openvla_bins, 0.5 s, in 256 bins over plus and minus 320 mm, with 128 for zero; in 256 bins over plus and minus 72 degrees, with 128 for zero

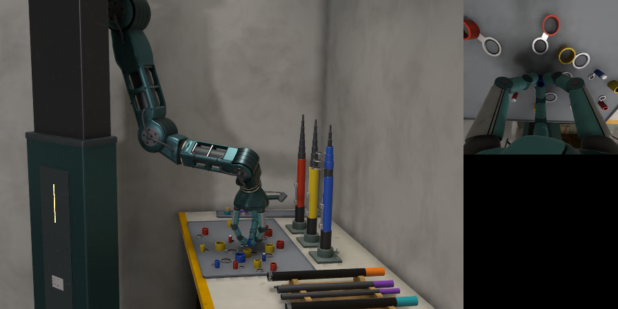R 53 239 1658, -1 98 17, -31 16 -94, 11, tips 0 -14 152, 11 7 152, -12 7 152. Base. Camera 548, 1 -99 -17

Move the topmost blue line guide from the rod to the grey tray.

128 129 128 128 128 128 29 128 124 129 133 130 130 124 131 130 128 128 128
